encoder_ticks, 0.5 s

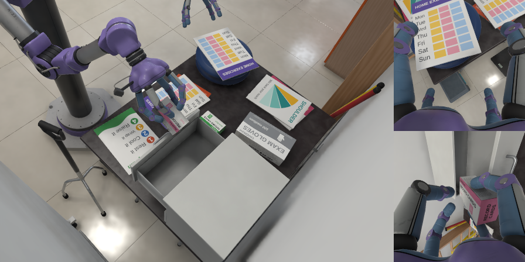R joints 37 8 97 22 -102 -85, 793 -387 1130, 73 -30 -62, -12 83 -54, 55, tips 0 -27 175, 48 -5 178, -5 48 178, -26 0 174. L joints 12 32 91 90 -82 97, 672 325 897, 52 -54 -67, -36 -84 40, 195, tips 0 110 179, 110 0 179, 0 -110 179, -110 0 179. Camera 973 -899 1949, -9 50 -86, 94 33 10
2472,2137,3148,2300,884,1078,55,0,-27,175,48,-5,178,-5,48,178,-26,0,174,2188,2408,3081,3070,1117,3156,195,0,110,179,110,0,179,0,-110,179,-110,0,179

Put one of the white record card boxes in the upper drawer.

2590,2233,2893,2385,941,1023,40,0,-27,175,40,0,175,0,39,175,-26,0,174,2188,2408,3080,3071,1117,3156,195,0,110,179,110,0,179,0,-110,179,-110,0,179
